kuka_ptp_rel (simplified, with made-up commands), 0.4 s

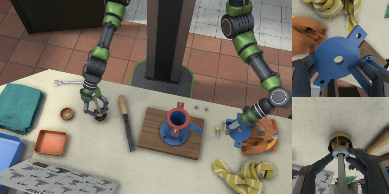R joints 7 -5 80 -19 -30 -115, 534 -241 57, 35 31 -88, -66 75 0, 30, tips 0 -24 145, 12 26 146, -12 20 145. L joints 31 15 76 52 -91 89, 551 370 161, 12 -17 -98, 48 -85 20, 66, tips 0 43 143, 12 -41 145, -12 -39 145. Torso joints 831. Camera 1038 64 1277, -45 -8 -89, -18 98 1

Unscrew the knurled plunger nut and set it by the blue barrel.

R: PTP_REL {A1 -5.41, A2 -0.99, A3 1.24, A4 -18.90, A5 -9.98, A6 28.98}
R: GRIP(35.7)
R: SET_thumb({thumb_x 0.0, thumb_y -14.4, thumb_z 3.4})
R: SET_index({index_x 0.0, index_y 16.6, index_z 3.8})
R: SET_middle({middle_x 0.0, middle_y 10.4, middle_z 1.9})
L: PTP_REL {A1 0.06, A2 -0.06, A3 0.10, A4 0.03, A5 -0.06, A6 -0.02}
L: GRIP(51.4)
